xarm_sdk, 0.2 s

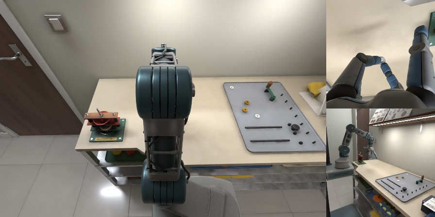R 482 131 155, 0 -1 -100, 84 54 0, 5, tips 0 -11 156, 109 0 150, 0 13 156, -99 0 155. Base. Head -3 52. Camera 16 159 734, 62 -3 -78, -5 -100 0
arm.set_servo_cartesian([481.7, 130.9, 154.9, -179.7, 0.4, 122.9])
arm.set_gripper_position(27)
arm.move_thumb(0.0, -10.8, 156.3)
arm.move_index(108.8, 0.0, 150.4)
arm.move_middle(0.0, 13.2, 155.9)
arm.move_ring(-98.7, 0.0, 155.4)
base.move(0.0, 0.0, 0.0)
head.move(-2.9, 51.5)

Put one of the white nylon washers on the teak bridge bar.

arm.set_servo_cartesian([478.6, 184.7, 168.7, -180.0, -0.1, 124.5])
arm.set_gripper_position(0)
arm.move_thumb(0.0, -6.8, 154.4)
arm.move_index(108.5, 0.0, 150.2)
arm.move_middle(0.0, 6.0, 152.3)
arm.move_ring(-98.4, 0.0, 155.6)
head.move(-2.8, 51.5)
